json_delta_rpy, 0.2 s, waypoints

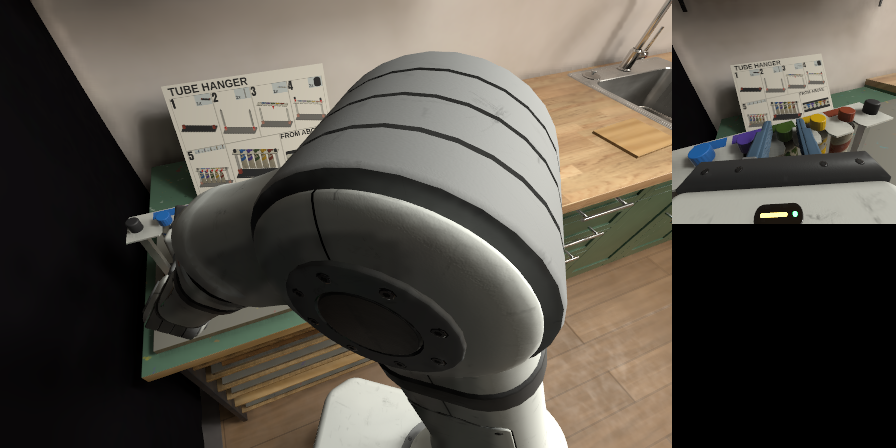R 338 470 217, 94 29 -17, 29 -96 0, 34. Base. Head 14 49. Camera -1 169 623, 64 16 -75, 24 -97 0

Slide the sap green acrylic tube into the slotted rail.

{"arm": {"position": {"x": -14.7, "y": -4.7, "z": 3.8}}, "base": {"forward": -0.2, "left": 0.1, "turn_left": 0.0}}
